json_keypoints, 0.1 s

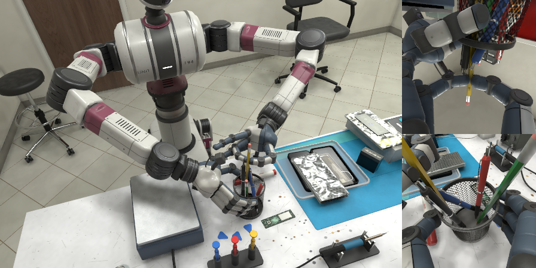R 733 97 73, 32 82 -47, 93 -36 1, 74, tips 0 -47 145, 23 44 147, 0 44 147, -23 44 147. L 702 110 148, 74 -67 10, 67 74 -1, 0, tips 0 11 128, 23 -83 143, 0 -7 130, -23 -83 143. Camera 1143 -87 670, -74 15 -66, 26 96 -8
{"right": {"points": [694.5, -1.4, 129.1, 689.7, 114.3, 72.6, 777.0, 80.3, 73.2], "thumb": [0.0, -47.2, 145.3], "index": [23.0, 44.0, 146.8], "middle": [0.0, 44.2, 146.8], "ring": [-23.0, 44.3, 146.8]}, "left": {"points": [613.2, 190.3, 135.1, 708.5, 117.7, 147.4, 694.7, 102.6, 147.6], "thumb": [0.0, 11.5, 128.3], "index": [23.0, -82.8, 142.8], "middle": [0.0, -6.7, 129.9], "ring": [-23.0, -82.8, 142.8]}}

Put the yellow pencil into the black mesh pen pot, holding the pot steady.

{"right": {"points": [696.7, -1.3, 128.8, 698.1, 111.8, 72.4, 772.1, 83.2, 72.7], "thumb": [0.0, -41.6, 145.1], "index": [23.0, 39.7, 146.7], "middle": [0.0, 40.6, 146.7], "ring": [-23.0, 40.7, 146.7]}, "left": {"points": [615.1, 190.0, 112.9, 710.3, 116.7, 121.0, 696.7, 101.8, 121.3], "thumb": [0.0, 9.2, 126.9], "index": [23.0, -83.1, 142.6], "middle": [0.0, -2.8, 128.0], "ring": [-23.0, -83.0, 142.6]}}
